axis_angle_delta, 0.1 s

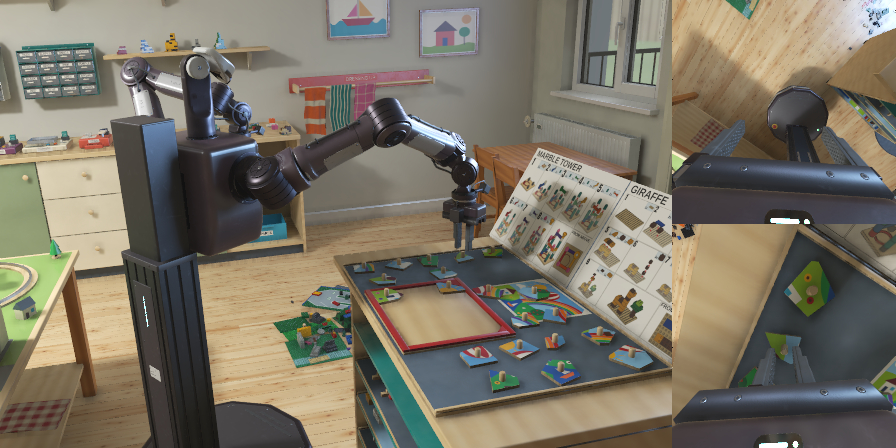R 552 -456 52, 0 0 -100, -6 -100 0, 24. L 283 138 205, 0 0 -100, 0 -100 0, 110. Base. Camera -858 -1286 667, 70 64 -32, 67 -74 -4

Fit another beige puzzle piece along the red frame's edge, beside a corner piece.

right position: 0.0 0.0 -0.6
left position: 0.0 0.0 0.0; rotation: 0.84 -0.54 -0.07 0.1
base: 0.0 0.0 0.0
